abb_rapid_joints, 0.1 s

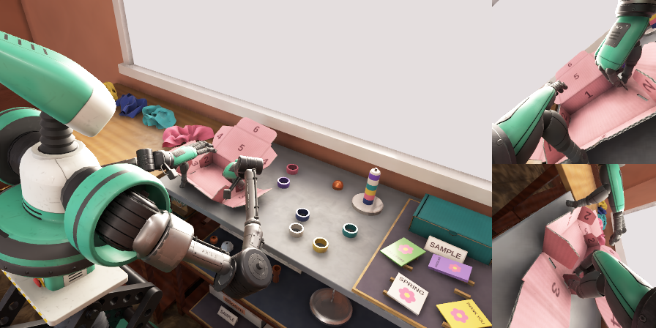R joints 46 37 -39 103 64 -62 -58, 560 -85 828, 48 0 -88, 3 100 2, 0, tips 16 45 123, 16 57 126, 7 45 63, -11 43 56, -22 42 51. L joints 30 35 -47 128 -13 -67 55, 515 61 857, 50 -7 -86, -85 12 -50, 96, tips 15 37 106, 21 -130 107, 4 -131 108, -12 -130 105, -31 -125 83. Torso joints 200. Base. Camera -201 -716 1590, 65 52 -56, 63 -78 0
T_ROB_R: MoveAbsJ [45.6,36.7,-38.9,102.8,63.8,-62.2,-58.4], vmax, fine, tool0;
T_ROB_R: g_MoveTo 0.0;
T_ROB_R: Set_thumb [15.5,45.5,122.9];
T_ROB_R: Set_index [15.9,56.8,125.8];
T_ROB_R: Set_middle [6.5,45.4,62.8];
T_ROB_R: Set_ring [-10.6,43.4,55.6];
T_ROB_R: Set_little [-22.0,41.9,50.5];
T_ROB_L: MoveAbsJ [29.9,35.2,-47.3,127.6,-12.5,-66.9,55.0], vmax, fine, tool0;
T_ROB_L: g_MoveTo 96.0;
T_ROB_L: Set_thumb [14.6,36.7,106.3];
T_ROB_L: Set_index [21.0,-130.1,107.2];
T_ROB_L: Set_middle [4.2,-130.9,108.4];
T_ROB_L: Set_ring [-12.1,-130.5,104.6];
T_ROB_L: Set_little [-30.7,-125.1,83.2];
Set_torso [199.8];
Set_base [0.0,0.0,0.0];

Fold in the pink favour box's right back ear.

T_ROB_R: MoveAbsJ [45.7,36.0,-39.6,100.7,63.7,-62.1,-59.4], vmax, fine, tool0;
T_ROB_R: Set_thumb [18.4,69.6,110.4];
T_ROB_R: Set_index [21.4,27.7,111.7];
T_ROB_R: Set_middle [6.5,45.0,62.9];
T_ROB_R: Set_ring [-10.3,42.8,55.6];
T_ROB_R: Set_little [-21.6,41.9,50.4];
T_ROB_L: MoveAbsJ [31.5,34.1,-47.0,125.4,-11.3,-66.4,54.2], vmax, fine, tool0;
T_ROB_L: Set_thumb [14.7,36.6,106.3];
T_ROB_L: Set_index [21.5,-129.3,106.4];
T_ROB_L: Set_middle [4.2,-130.8,108.5];
T_ROB_L: Set_ring [-12.1,-130.6,104.5];
T_ROB_L: Set_little [-30.4,-125.2,83.0];
Set_base [0.1,0.0,0.0];
